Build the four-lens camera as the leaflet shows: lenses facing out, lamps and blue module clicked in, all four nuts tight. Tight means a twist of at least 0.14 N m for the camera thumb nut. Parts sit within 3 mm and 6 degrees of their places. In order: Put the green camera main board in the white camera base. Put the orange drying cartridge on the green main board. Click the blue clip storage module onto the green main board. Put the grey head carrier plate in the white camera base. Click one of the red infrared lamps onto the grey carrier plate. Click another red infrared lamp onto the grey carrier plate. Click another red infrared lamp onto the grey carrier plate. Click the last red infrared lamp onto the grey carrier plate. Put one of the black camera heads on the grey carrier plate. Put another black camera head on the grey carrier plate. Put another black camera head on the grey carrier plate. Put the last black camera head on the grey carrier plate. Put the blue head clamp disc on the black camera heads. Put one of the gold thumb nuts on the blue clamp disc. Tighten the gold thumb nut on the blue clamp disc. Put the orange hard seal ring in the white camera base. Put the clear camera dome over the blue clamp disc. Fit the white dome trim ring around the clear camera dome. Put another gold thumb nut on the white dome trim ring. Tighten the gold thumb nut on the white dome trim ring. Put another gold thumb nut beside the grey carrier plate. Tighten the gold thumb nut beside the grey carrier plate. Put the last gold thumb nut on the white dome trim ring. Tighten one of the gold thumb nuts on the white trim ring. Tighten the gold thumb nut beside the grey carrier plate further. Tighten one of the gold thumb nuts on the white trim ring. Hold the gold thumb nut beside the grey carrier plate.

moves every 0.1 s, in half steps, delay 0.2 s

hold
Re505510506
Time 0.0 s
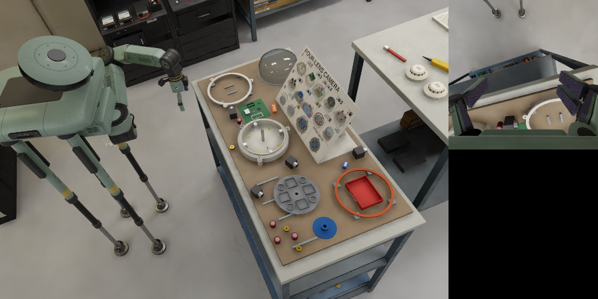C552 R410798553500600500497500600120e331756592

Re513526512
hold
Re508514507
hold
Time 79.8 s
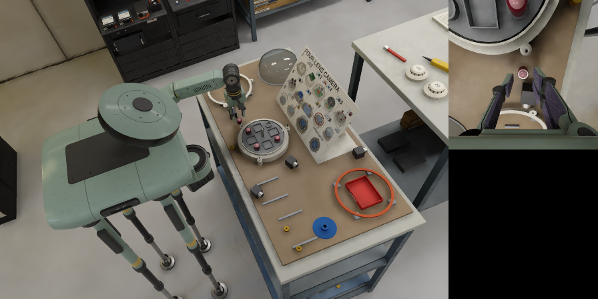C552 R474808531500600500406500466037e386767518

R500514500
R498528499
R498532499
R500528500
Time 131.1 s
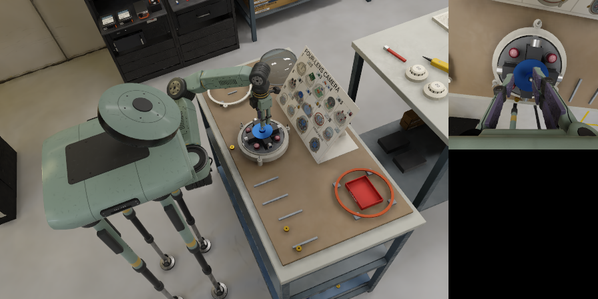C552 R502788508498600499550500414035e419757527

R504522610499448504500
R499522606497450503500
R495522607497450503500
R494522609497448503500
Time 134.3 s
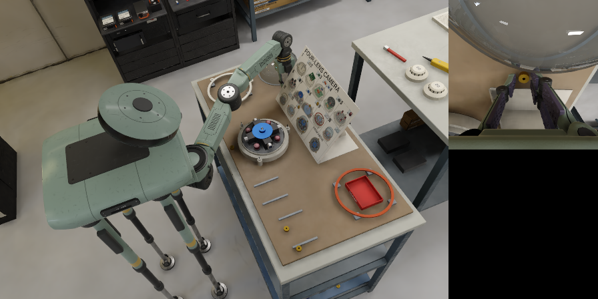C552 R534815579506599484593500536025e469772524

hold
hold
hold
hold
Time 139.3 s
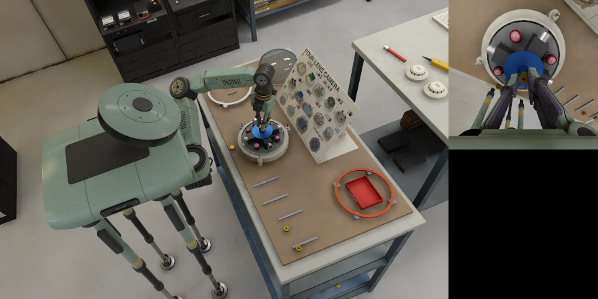C552 R500791500490599487578500437018e422757527

R502502499501542498500e510498501
R502502499500566500500e517494499
R503502497500584500500e521492498
R501502496500598500500e520490498
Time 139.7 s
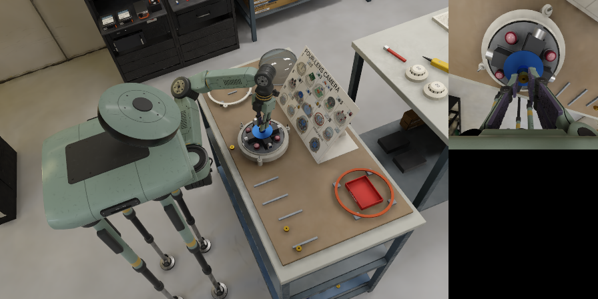C552 R500791500488599490564500423018e423758527

R502502494498602499500e514486496
R502502494498598499500e512490495
R500502494500586500500e506490495
R500502494500556500500
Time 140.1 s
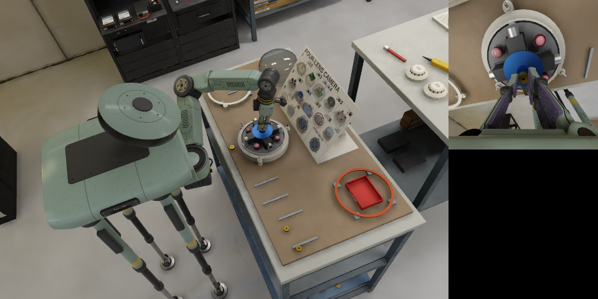C552 R500791500484599500500500400018e427755527

hold
R500500494498504501500
hold
R500500500500500500500
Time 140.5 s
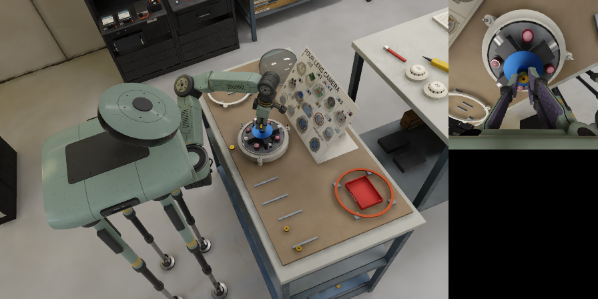C552 R500791500485599506468500405018e428754526

hold
hold
R501500498
R501500498500500500510
R501500498500500500508
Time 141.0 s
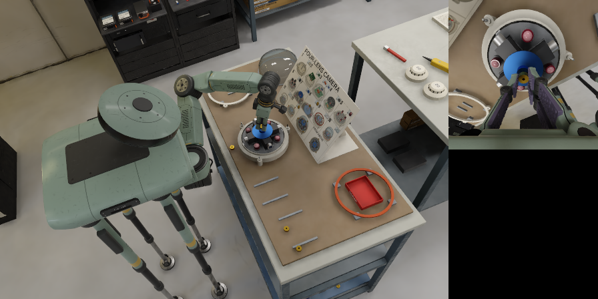C552 R500791500485599506468500405018e428754526

hold
hold
hold
R501490504498502499500
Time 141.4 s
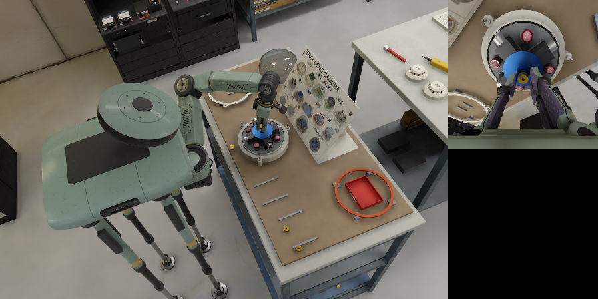C552 R500791499485599506468500405026e428754526

R502478509497506497491
R499480523493514488500e469502499
R495492538492526479485e446514500
R495506538491536481500e440514499
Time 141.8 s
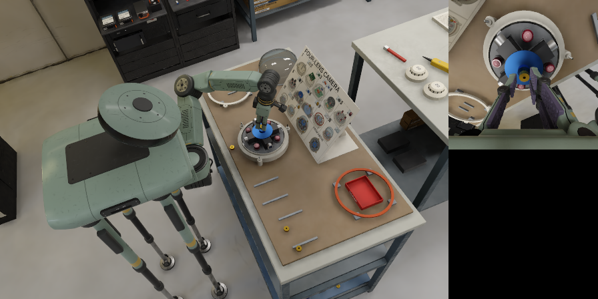C552 R501789500486599505466500406023e428754526

R496516528494540486487e456516499
R498520512496534493500e476518503
R498520501499526498500e491524508
R496514499500516500500
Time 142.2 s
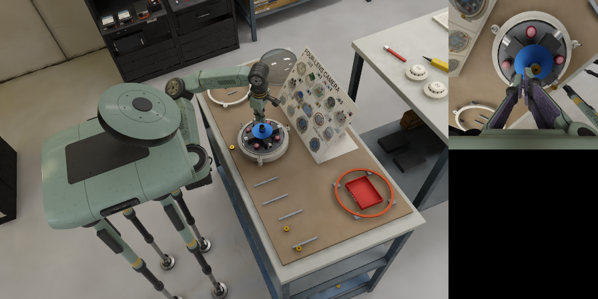C552 R500789507499600501445500416000e417757526

hold
hold
hold
R500500494
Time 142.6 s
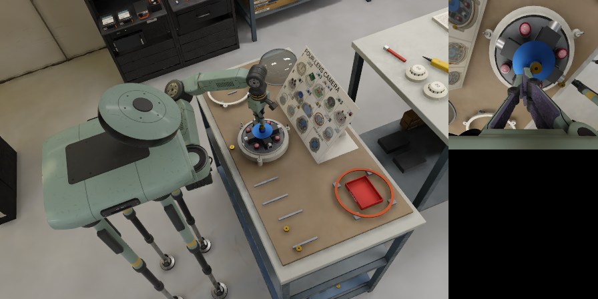C552 R499792507500600500435500424000e416760527

R502500488
R513500479
R526500468
R532500462
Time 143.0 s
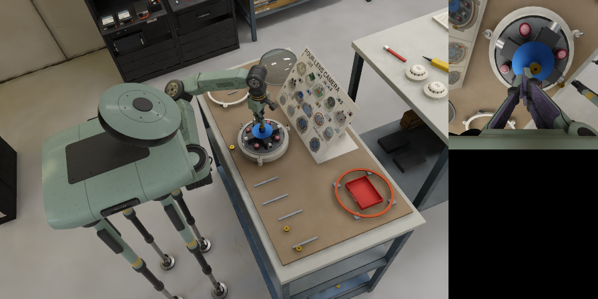C552 R499792507500600500435500424000e416760527

R529500467
R517500486
R500500508
R472500529
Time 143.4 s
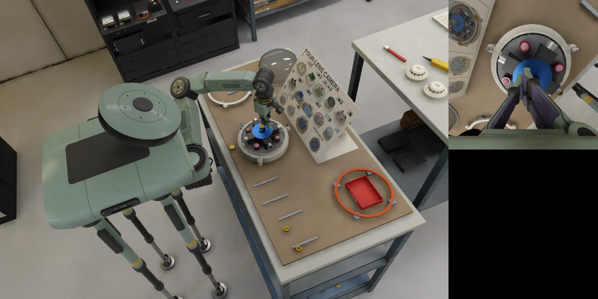C552 R506792502500600501435501424000e423758527

R455500539
R462500522
R487500496
R511500478
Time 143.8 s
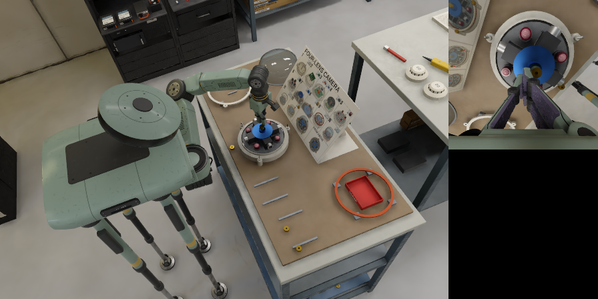C552 R499792507501600500435500424000e416761527

R526500468
R532500464
R531500466
R519500485
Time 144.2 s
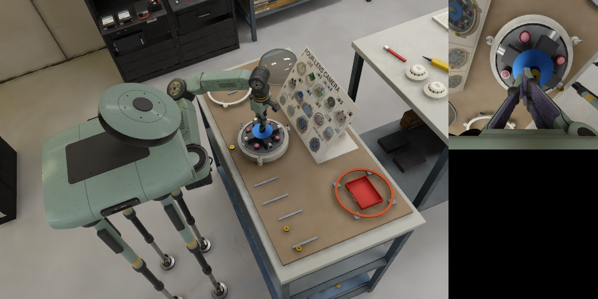C552 R503792504500600501436501424000e419759528

R501500504
R474500530
R454500541
R464500523
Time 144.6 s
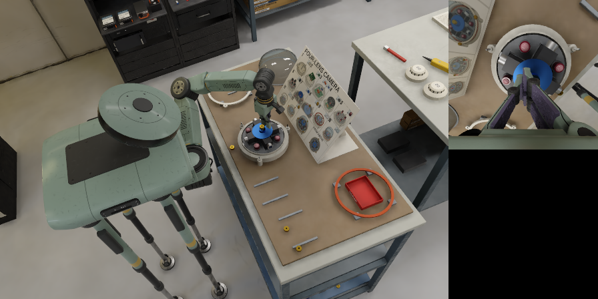C552 R504792504500600500435500424000e421759528

R487500496
R513500479
R527500466
R532500462
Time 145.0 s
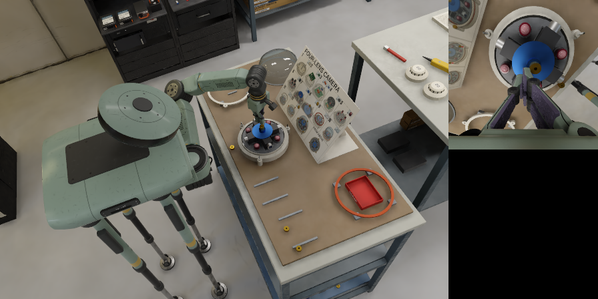C552 R499792507500600500436501424000e416761527

R531500466
R519500485
R502500507
R473500527
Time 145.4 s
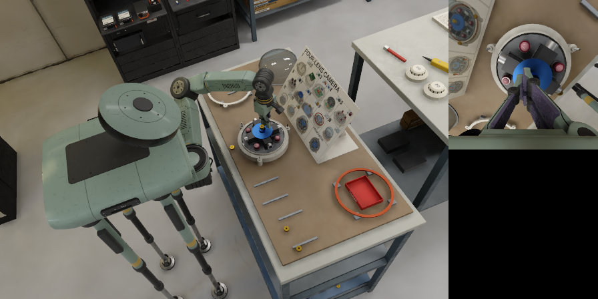C552 R506793502500600501435501424000e423758528

R453500538
R462500522
R488500498
R513500479
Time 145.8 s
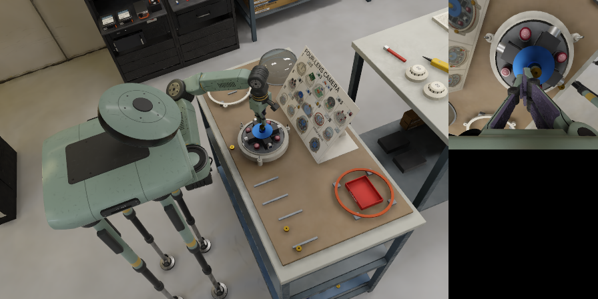C552 R500792507500600500435500424000e418760528

R526500468
R532500462
R531500466
R519500485
